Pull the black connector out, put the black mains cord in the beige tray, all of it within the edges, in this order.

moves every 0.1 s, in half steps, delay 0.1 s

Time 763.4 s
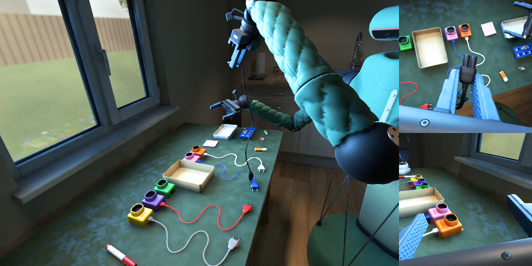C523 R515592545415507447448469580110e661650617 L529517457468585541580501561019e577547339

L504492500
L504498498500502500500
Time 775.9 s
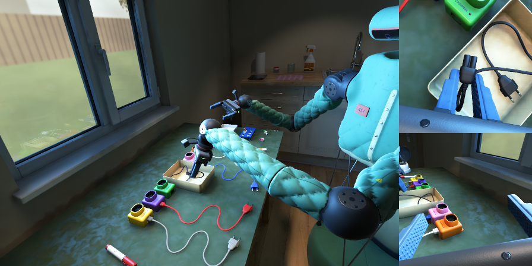C523 R515592545415507447448469579110e661650617 L479623444458591496490499600019e577591346

L498484492500486500500
L496498498500488500500
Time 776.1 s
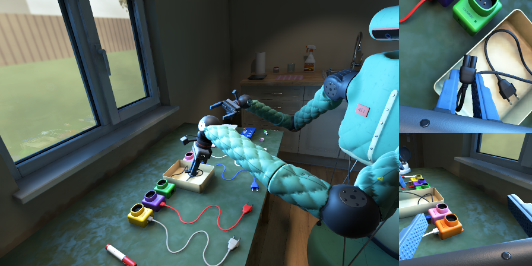C523 R515592545415507447448469580110e661650617 L479621443459591494485499599019e577589346

L498510502500490500500
L502520508500494500500
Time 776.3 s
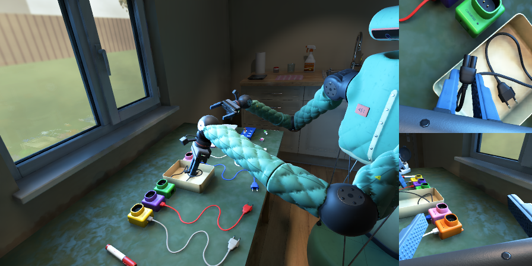C523 R515592545415507447448469580110e661650617 L478621443459591493481499598019e576589347

L507538522
L511552532500500498500
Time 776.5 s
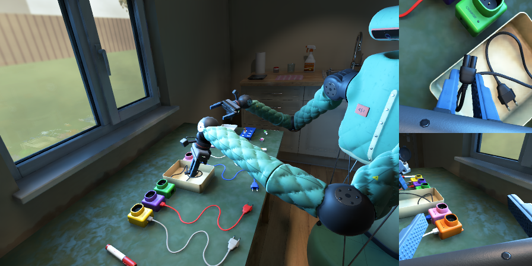C523 R515592545415507447448469580110e661650617 L478623443459591492479499598019e576590348

L509556524500502498500
L504552510500504500500
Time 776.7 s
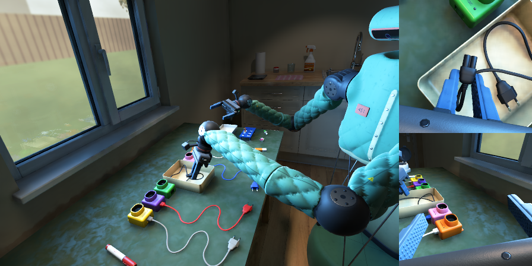C523 R515592545415507447448469580110e661650617 L479631448460591492479500598019e576593350

L502540498
L504526498
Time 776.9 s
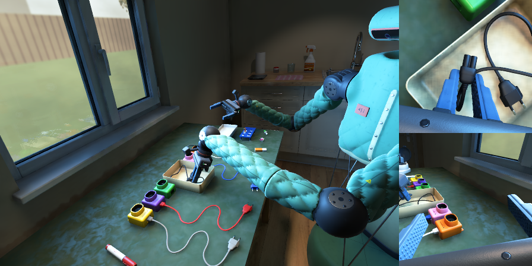C523 R515592545415507447448469579110e661650617 L479636448460591492481500598019e576596351

L502508500
hold
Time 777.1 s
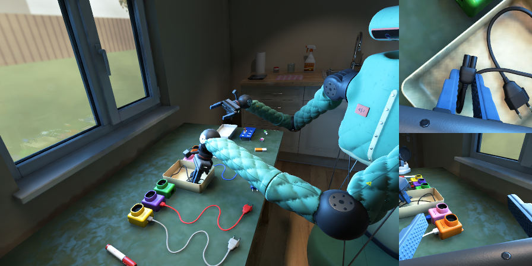C523 R515592545415507447448469579110e661650617 L479639448460591492481500598019e577598351

hold
hold
hold
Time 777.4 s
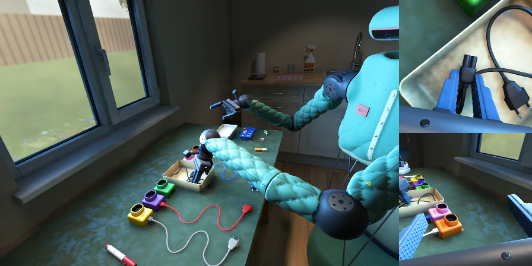C523 R515592545415507447448469580110e661650617 L479639448460591492481500598019e577598351

hold
hold
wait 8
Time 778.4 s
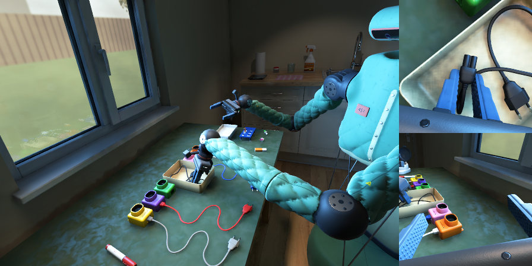C523 R515592545415507447448469580110e661650617 L479639448460591492481500598019e577598351

hold
hold
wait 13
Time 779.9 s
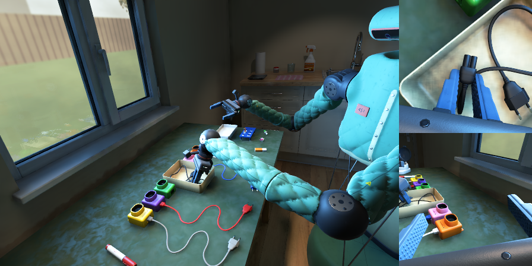C523 R515592545415507447448469580110e661650617 L479639448460591492481500598019e577598351

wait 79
L504498498500500500513
hold
hold
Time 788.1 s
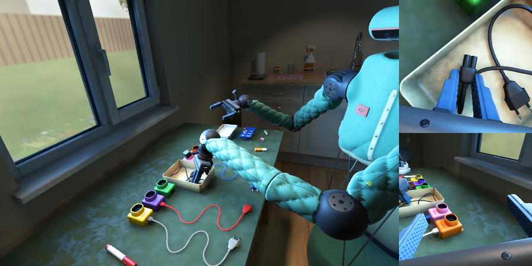C523 R515592545415507447448469580110e661650617 L479639448460591492481500598019e577598351

hold
hold
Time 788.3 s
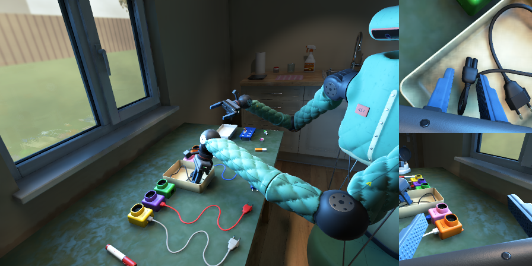C523 R515592545415507447448469580110e661650617 L479639448460591492481500598032e577598351

hold
L502488500
L502480500
